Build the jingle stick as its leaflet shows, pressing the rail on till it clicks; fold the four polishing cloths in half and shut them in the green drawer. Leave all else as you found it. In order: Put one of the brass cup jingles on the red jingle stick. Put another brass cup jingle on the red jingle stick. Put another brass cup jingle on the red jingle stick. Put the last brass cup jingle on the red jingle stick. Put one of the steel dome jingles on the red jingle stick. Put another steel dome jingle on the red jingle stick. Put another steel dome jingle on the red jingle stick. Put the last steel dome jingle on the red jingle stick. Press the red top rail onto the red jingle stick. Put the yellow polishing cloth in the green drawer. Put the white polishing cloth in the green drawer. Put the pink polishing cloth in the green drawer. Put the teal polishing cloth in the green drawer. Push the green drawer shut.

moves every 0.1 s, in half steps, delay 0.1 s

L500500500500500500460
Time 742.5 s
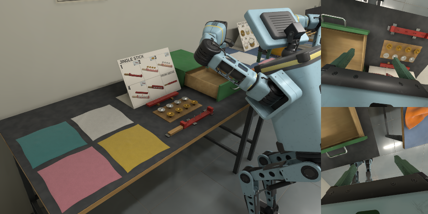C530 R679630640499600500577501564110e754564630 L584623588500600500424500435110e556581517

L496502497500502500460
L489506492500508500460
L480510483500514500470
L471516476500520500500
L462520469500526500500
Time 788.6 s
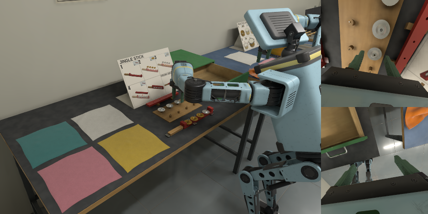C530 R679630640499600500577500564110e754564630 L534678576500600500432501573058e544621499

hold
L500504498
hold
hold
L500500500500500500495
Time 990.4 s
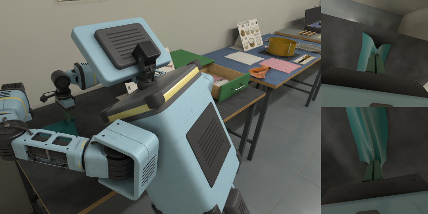C530 R393663496499600501432499573002e462611532 L359664465501600499431501573002e393613395

R512450504 L512450502
R520452503 L520452505
R527456506 L528456504e503472494
R533462508500496500500 L536462503500498500500
R535466509500494500500 L542468502500494500500
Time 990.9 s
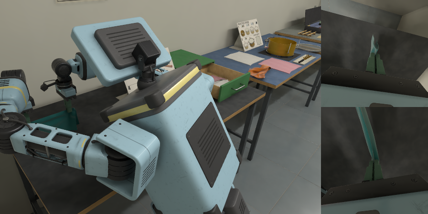C530 R398648497499600501431499573002e466603536 L365649465500600500431500573002e393605394

R537472513500492498500 L548472502498492500500
R538474515500490498500 L550472503500490500500
R539474513500490500500 L550474501500490498500
R539472513500490500500 L550474501500488498500
R539472513500488500500e527482526 L552474501500488500500e503482494
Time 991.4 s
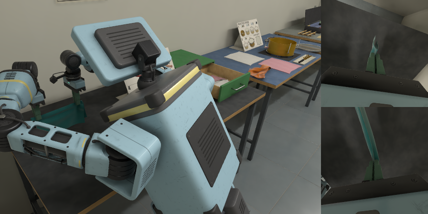C530 R408641500499600501426499567002e471601543 L377642466500600500426500567002e393603392

R539474513500488500500e527480524 L552474501498490500500e505478495
R539474513500490498500 L552474501498490498500
R537472513500490498500 L552472501500488498500
R537472513500488500500 L550474501500488500500
R537474511500488500500 L552474503500490500500
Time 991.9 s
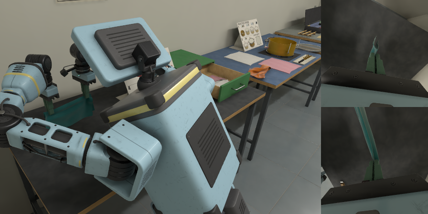C530 R418634504499600501420499559002e478597549 L391635466500600500419501559002e394598391

R539474511502488500500e530478518 L552474503500490500500e508472503
R537474513502490500500e534466515 L550474503500490498500e512458502
R531476510500492500500e528474514 L544476502500490498500e514462504
R525482507500492498500e519490511 L536482501498492500500
R515488506500494498500e511492506 L524488501500494500500
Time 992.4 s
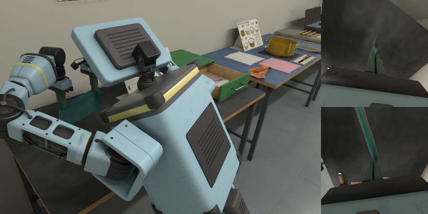C530 R429626507498600501414498550002e487591555 L406627467500600500413500550002e397589392

R510492503e509496505 L514492500
R506496501500498500500 L506496499
hold
hold
hold
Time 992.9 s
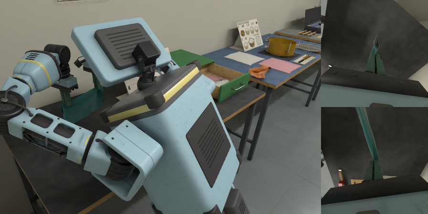C530 R431625507499600501412499548002e488590555 L409626467500600500413500549002e397588392

L500500500
hold
hold
hold
hold
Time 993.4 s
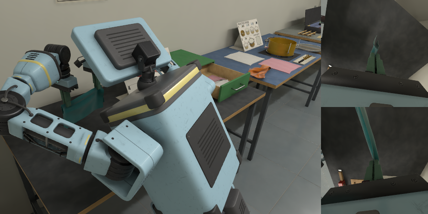C530 R431625507499600501412499548002e488590555 L409626467500600500413500549002e397588392

hold
hold
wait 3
B499498499
B498496498
R502500502 B497493497
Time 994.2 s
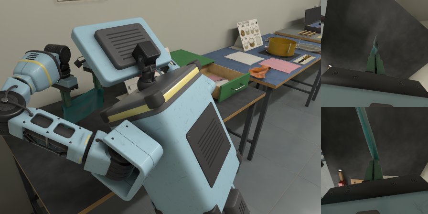C530 R431625508499600501412499548002e489590556 L409626467501600500413500549002e398588392

B496490496
B494487495
B492484494
B491481492
B491479491
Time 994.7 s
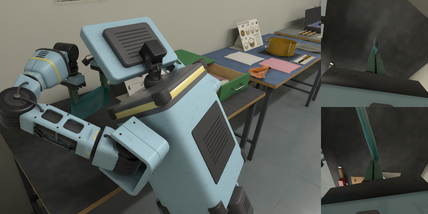C530 R439625514499600501413499550002e496590560 L416626474501600500414500550002e402588398

B490477490
B488475489
B487472488
B486470488
B485468487
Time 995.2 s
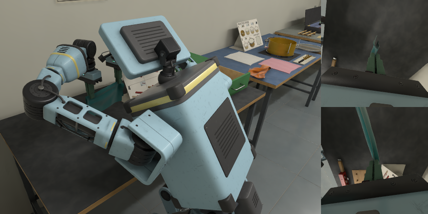C530 R455625526499600501416499554002e513590570 L430626487500600500416500554002e413588412

B484467486
B484466485
B483464485
B483463485
B483462484
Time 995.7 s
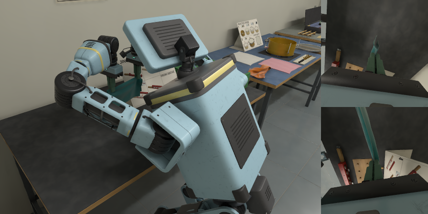C530 R480625544499600501419499559002e543590584 L453626506500600500419500559002e433588433

B482462484
B482462484
B481461484
B481461484
B482461484
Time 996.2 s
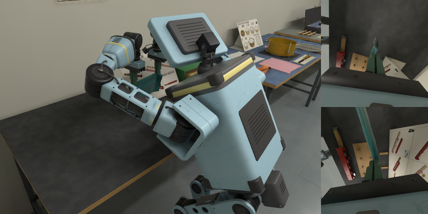C530 R507625560499600501423499563002e572590596 L477626524500600500423500564002e453588452

B483462484
B483463484
B483464484
B483465485
B484466486
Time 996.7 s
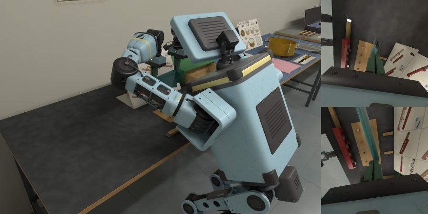C530 R533625573499600501427499568002e601590606 L502626539500600500427500568002e473588470

B485467487
B486469487
B486471488
B488474489
B489476490
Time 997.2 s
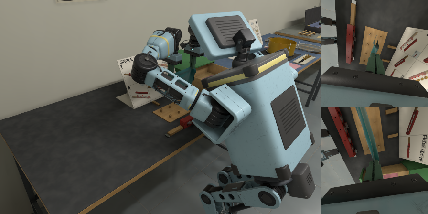C530 R555625583499600501430499571002e624590613 L522626551500600500430500572002e490588483

B490478490
B491480491
B492483493
B493486495
B495489495
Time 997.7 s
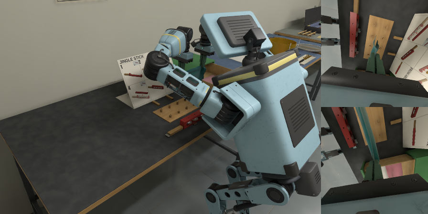C530 R568625589499600501432499573002e637590616 L534626557500600500432500574002e499588489

B496492496
B497494498
hold
B500498500
B500496500
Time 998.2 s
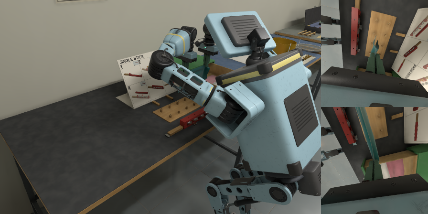C530 R573625590499600501433499574002e642590617 L538626559500600500433500574002e503588492

B500492500
B500488500
B500484499
B500481499
B500478500
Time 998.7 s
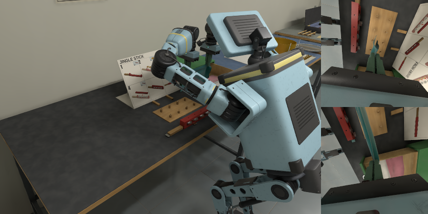C530 R578625595499600501433499574002e648590622 L543626564500600500433500574002e509588497

B500475500
B500472500
B500469500
B500467500
B500466500
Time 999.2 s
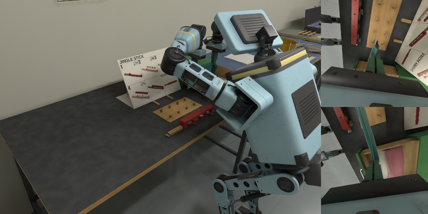C530 R588625605499600501433499574002e657590630 L554626573500600500433500574002e518588505

B500464500
B500463500
B500462500
B500462500
B500462500
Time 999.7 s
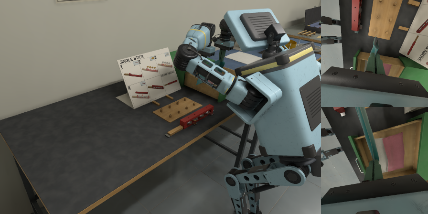C530 R605625620499600501433499574002e675590646 L570626588500600500433500574002e535588522

B500462500
B500463499
B500465499
B500466500
B500468500
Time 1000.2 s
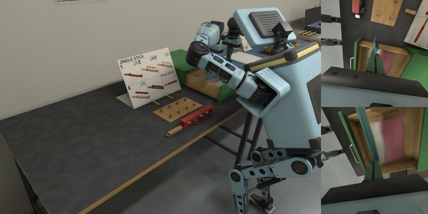C530 R620625633499600501433499574002e690590660 L585626602500600500433500574002e550588535

B500471500
B500473500
B500476500
B500479500
B500482500
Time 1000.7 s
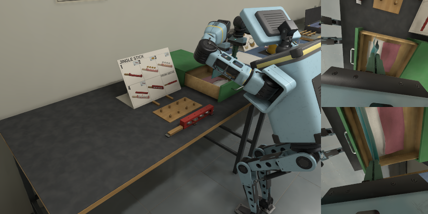C530 R630625643499600501433499574002e700590669 L596626612500600500433500574002e561588545

B500486500
B500489500
B500493500
hold
hold
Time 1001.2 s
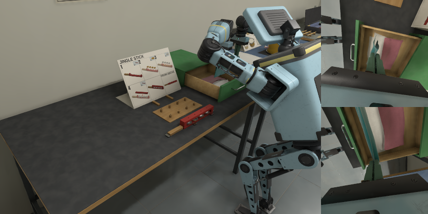C530 R634625646499600501433499574002e704590673 L600626615500600500433500574002e565588548

hold
hold
hold
hold
hold
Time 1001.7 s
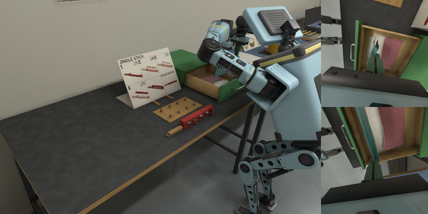C530 R634625646499600501433499574002e704590673 L600626615500600500433500574002e565588548

R502506500500498500500 L503502494500498500500
R504514499498496498500 L507506491500496500500
R509520493 L512514487
R514524488 L514522486
R518528484 L518528482
R520530483 L519530480
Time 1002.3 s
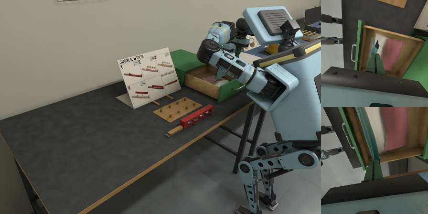C530 R636630644500600500431500573002e706593674 L603630612500600500432500573002e563590547

R520532483 L518532482
R518532484 L516534484
R516536486 L516536486
R514538488 L514538488
R509538491e509512505 L509540491e496510499
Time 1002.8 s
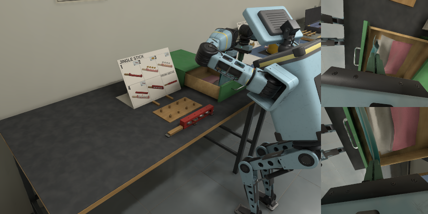C530 R641638640500600500431500573002e708597676 L607638608500600500432500573002e562593546

R504538497 L505540495
R502534498 L501534496
R502530500 L498528498
R500520500 L500520500
R500514500 L500514502500500502500
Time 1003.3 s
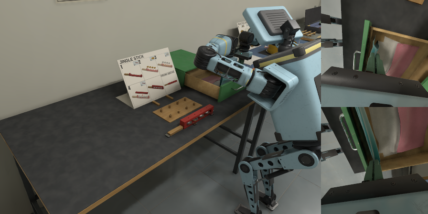C530 R642648639500600500431500573002e709601677 L608648606501600500432500573002e560598546

R497516504 L496516503
R493522509 L491520507
R488520515 L486520512
R486514516498500500500 L484516516498500498500
R483514520496500497500 L484514518495500495500
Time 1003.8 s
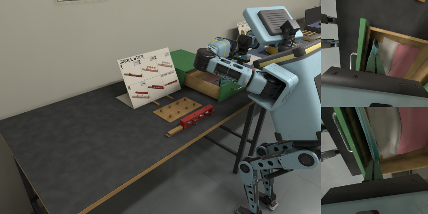C530 R640653641500600500431500573002e708604677 L606653609500600500432500573002e560601547

R481518520495500493500 L481516520493500495500
R481520520493500491500 L481518520493500493500
R481520520493500493500 L481520520493500493500
R481520520493502493500 L481520520493500493500
R483522520493502493500e482510496 L481522520493500493500
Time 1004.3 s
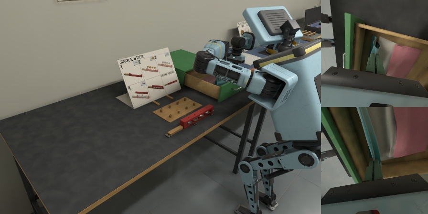C530 R635658646506600494432509573002e704609677 L601658614506600493432509573002e561606551

R481524520493500493500e484510496 L481522520493500493500
R481522520493500493500e482514496 L482522518493500493500
R483522520493500493500e479516493 L482522518491500493500e506514517
R481522520493500493500e477514493 L481520520491500493500e512508520
R481522520493500493500 L481520520493502493500
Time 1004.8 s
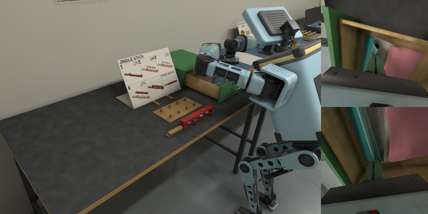C530 R630664652513598486433519572002e698612675 L596664619514598485433520571002e563610555

R484524518491500491500 L482524518493500493500
R484522518493500493500 L482522518493500495500
R484522518495500493500 L482520518493500495500
R484520518495500493500 L484520518493500493500
R484518518493500493500 L484518518495500493500
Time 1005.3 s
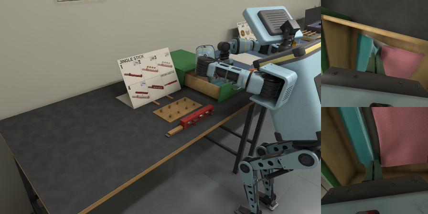C530 R626670656519596480434528570002e692616673 L592669624519596479435528570002e565614560

R486516514495500495500 L486516514495500495500
R490514513497500496500 L488512513496500497500
R492510511 L491510511
R493508507 L491508507
R496506503 L496504503
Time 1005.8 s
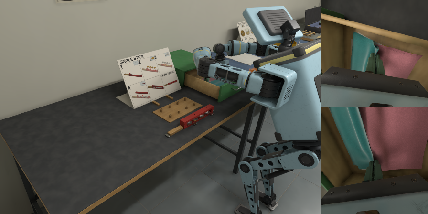C530 R622673660523594475436534569002e686619670 L588673628523594475436534569002e569617565

hold
L500500500
hold
hold
hold
R500500502500500500518 L500500500498500500518
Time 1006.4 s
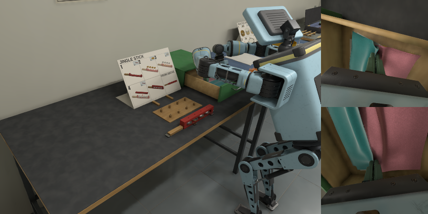C530 R621674661523594475436534569002e686619670 L588674629523594475436534569002e569617565

hold
hold
hold
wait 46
R498498502 L498498502
R495490505 L493490505
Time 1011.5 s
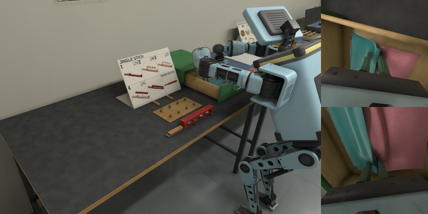C530 R621674661523594475436534569020e686619670 L588674629523594475436534569020e570617566

R493476509502498502500 L491476509502500500500
R491462511505500507500 L491460511507500505500
R491446507512500514500e517460508 L493448509513500512500e492458487
R496436503520500519500 L497436504518500518500
R500428502521500521528 L500430500521500521528
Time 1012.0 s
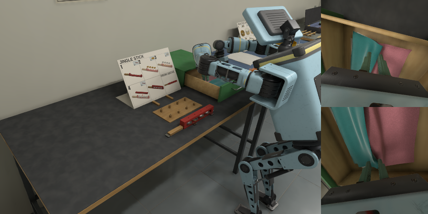C530 R619666663518596480434527570020e687614670 L586666631519596480434528570020e569612565

R502428500521500521500 L500430500523500521500
R505430495520500519500 L505432495520500519500
R516438482514500514500e533458506 L516438482514500514500e490458470
R528444471509500507500 L528446471507500507500e494458471
R535448466 L535448464504500503500e495466475
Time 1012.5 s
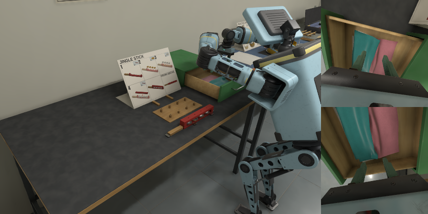C530 R622646661500600499431501573048e698600674 L588646628501600499432501573048e565597555

R533456466 L533456464e496476481
R528464469 L528464469
R521474477 L521474477
R516482486 L514482484
R509488491 L509488491
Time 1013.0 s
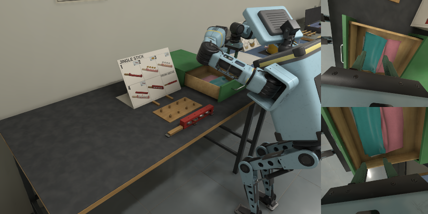C530 R629636653500600500431500573048e702596674 L595636620500600500432500573048e564593551

hold
hold
hold
hold
R503502492502500502460 L497500494
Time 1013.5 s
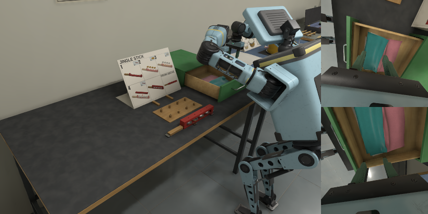C530 R630635652500600500431500573048e703595674 L596635619500600500432500573048e564592550

R506502483501500504460 L494498485
R510502473503500504460 L490496472
R511504463507500505469 L487494460
R512504453509500507500 L484492452
R515504448509500509500e504486497 L482492449e482496451
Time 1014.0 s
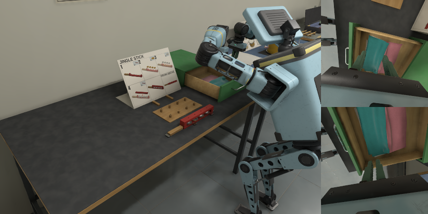C530 R632636645496600504431494573000e704594674 L594634612500600500432500573048e560592542

R517506446509500509500e503482494 L483492447e484496452
R517506446509500509500 L483492447e485498448
R517506446507500509500 L481492447
R515506446507500509500 L481492445
R515512446509500507500 L481492445
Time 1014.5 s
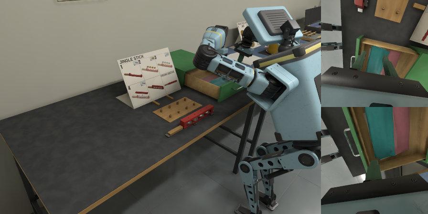C530 R637637631488598512433483572000e704591673 L589632599500600500432500573048e557592531

R513518447509500507500 L481492447
R508526453507500509500 L481492447
R505534458507500509500 L481492447
R503544464509500507500 L483492447
R498548469509500507500 L483492447e499504445
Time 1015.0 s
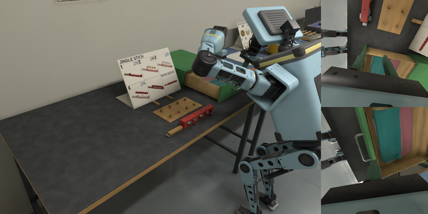C530 R640644617479595521435470570000e694589668 L584629583500600500432500573048e554595513

R493552475509502509500 L481492447e501504444
R495552479507500509500 L482494449e503508450
R494546481507500507500 L486494456e502510454
R496536485505500507500 L487494464
R497526490503500504500 L491496475
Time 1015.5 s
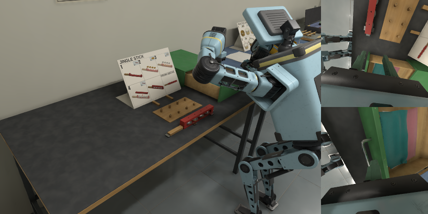C530 R638658611472591529438459567000e684593664 L579627570500600500432500573048e555597500

R499516494502500502500 L494498483
R498506498
R500502500
hold
hold
R495500505
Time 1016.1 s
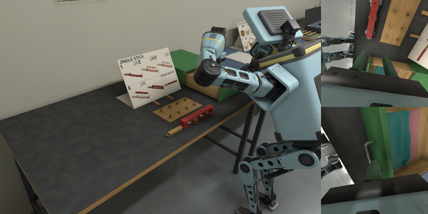C530 R638661610471591530438458566000e682594663 L578627567500600500432500573048e555597497

R491500511e506494501
R488500513
R489500511502500500500
R489500511
R488500513
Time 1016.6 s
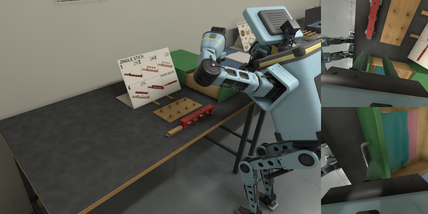C530 R635661613471590531438457566000e683593664 L578627567500600500432501573048e555597498

R488500515
R486500516
R483500520
R479500521
R477500525
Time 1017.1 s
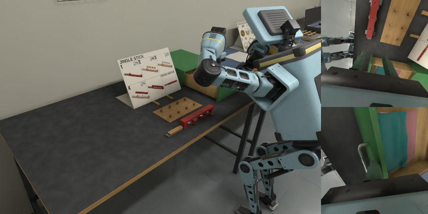C530 R631661617471591531438457566000e685595665 L578627566500600500432501573048e555597498

R474500529
R470500532
R467500536
R465500538
R465500540
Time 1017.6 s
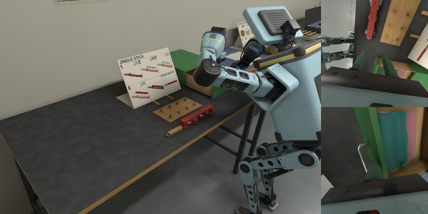C530 R624661625471591531438458566000e687597667 L578627567500600500432500573048e555597498

R465500540e506498503
R465500540
R465500540 L500500500
R463500539
R463500539
